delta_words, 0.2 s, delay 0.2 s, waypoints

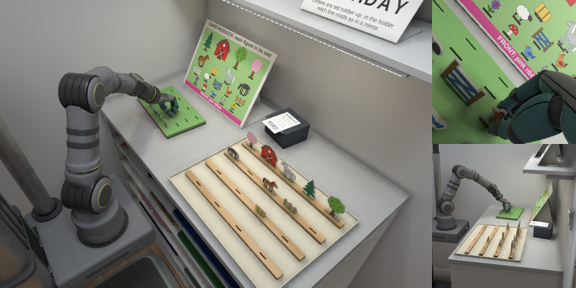R -190 733 970, 8 100 3, 82 -9 57, 0, tips 12 34 104, 17 45 105, 3 45 105. Base. Camera 769, -1 68 73, 100 1 0

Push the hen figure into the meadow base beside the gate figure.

R down 1 open 1t500499500i500501500m500502500 B501500500
